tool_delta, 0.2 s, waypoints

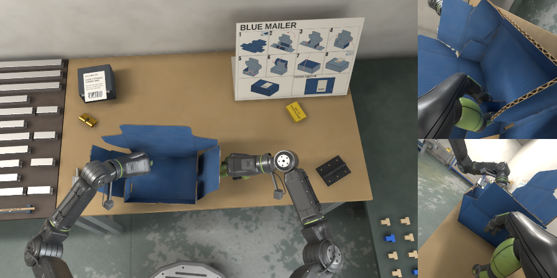R 54 1241 330, -45 89 1, -89 -45 -1, 64, tips 15 8 125, 24 86 125, 5 90 125, -10 40 66, -21 39 60. L -231 1250 377, -4 88 46, -100 0 -9, 2, tips 17 -32 125, 23 -50 125, 6 -47 122, -10 -43 56, -22 -42 51. Base. Camera 1290, 0 94 35, 100 0 0

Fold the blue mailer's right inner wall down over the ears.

R501497498500500500499t500500500i500500500m500498500r500500500l500500500 L505499508500502501498t500481494i499506498m500500500r500500500l500500500 B500500500
